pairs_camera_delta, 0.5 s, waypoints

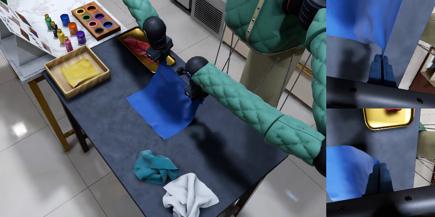R 2 -205 1326, 16 47 87, 69 -68 24, 2. L 152 -39 1219, 16 47 87, 78 -60 18, 2. Base. Camera 1104, 0 -58 -81

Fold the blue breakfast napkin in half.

R: position x=-8 y=+6 z=+0 rotation rx=+0.6 ry=+0.8 rz=-0.3 grip=-1 | L: position x=-7 y=+6 z=-1 rotation rx=+0.5 ry=+0.5 rz=-0.4 grip=-2 | base forward=+0 left=+0 turn_left=+0.0
